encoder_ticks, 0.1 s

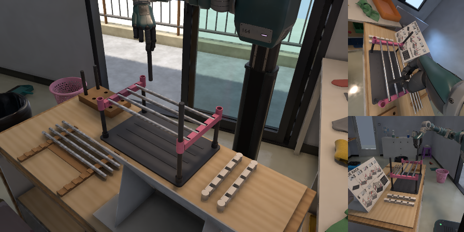R joints 83 76 -64 117 102 -71 -8, 459 -220 1133, 0 -1 -100, 65 76 -1, 10, tips 15 32 124, 24 56 125, 6 58 125, -10 40 63, -21 39 57. Torso joints 737. Base. Camera 1190 453 1536, -65 -50 -58, -62 79 2
2987,2913,1318,3379,3203,1240,1958,10,15,32,124,24,56,125,6,58,125,-10,40,63,-21,39,57,737,0,0,2048

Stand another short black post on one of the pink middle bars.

3002,2847,1312,3475,3074,1237,2219,7,15,34,123,24,54,125,7,57,125,-10,40,63,-21,39,57,737,0,0,2048
